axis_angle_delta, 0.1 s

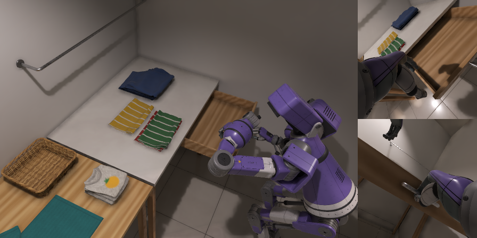R 392 -169 735, 82 17 -55, 54 11 84, 0, tips 13 47 121, 17 54 125, 4 51 123, -13 54 120. L 420 85 905, -11 -1 -99, -99 10 11, 70, tips 15 -4 124, 21 -90 126, 4 -89 125, -12 -91 121. Base. Camera 60 1131 2032, 41 -60 -69, -80 -60 5

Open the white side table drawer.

right position: -0.1 -0.1 0.4; rotation: -0.16 -0.54 -0.83 0.1; thumb: 0.2 1.1 -0.8; index: 0.4 -0.9 -0.4; middle: -0.1 -0.2 -0.1; ring: 0.0 -0.1 -0.1
left position: 0.0 0.0 0.0; gripper: 7.0; thumb: 0.0 0.0 0.0; middle: 0.0 0.0 0.0; ring: 0.0 0.0 0.0
base: 0.0 0.0 0.0
